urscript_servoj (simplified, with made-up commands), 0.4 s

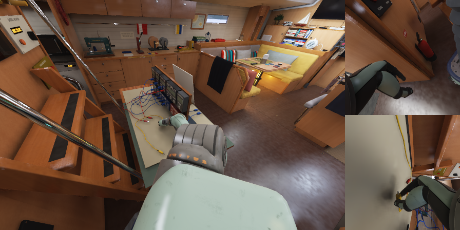R joints -20 23 43 96 68 -53 -70, 260 -641 858, 23 -63 -75, 94 35 0, 2, tips 12 29 104, 13 50 106, 6 37 53. L joints -27 31 -25 74 5 2 18, 130 338 590, 0 0 -100, -99 17 0, 13, tips 13 -21 105, 13 -57 105, 5 -37 62. Torso joints 332. Base. Head -72 40. Camera 38 -82 1471, 20 -73 -66, -95 -30 4
right: servoj([-0.3416, 0.4066, 0.7446, 1.6838, 1.1863, -0.9303, -1.2137])
right: rq_move(250)
right: set_thumb([0.012, 0.029, 0.104])
right: set_index([0.013, 0.050, 0.106])
right: set_middle([0.006, 0.037, 0.053])
left: servoj([-0.4741, 0.5431, -0.4298, 1.2861, 0.0889, 0.0366, 0.3170])
left: rq_move(215)
left: set_thumb([0.013, -0.021, 0.105])
left: set_index([0.013, -0.057, 0.105])
left: set_middle([0.005, -0.037, 0.062])
set_torso([0.332])
set_base([0.000, 0.000, 0.0000])
set_head([-1.2642, 0.7026])

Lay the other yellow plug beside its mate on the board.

right: servoj([-0.3961, 0.4198, 0.7534, 1.8917, 1.1603, -1.0596, -1.0030])
right: rq_move(255)
right: set_thumb([0.013, 0.035, 0.103])
right: set_index([0.014, 0.042, 0.104])
right: set_middle([0.006, 0.037, 0.055])
left: set_middle([0.005, -0.037, 0.063])
set_base([0.000, 0.000, 0.0005])
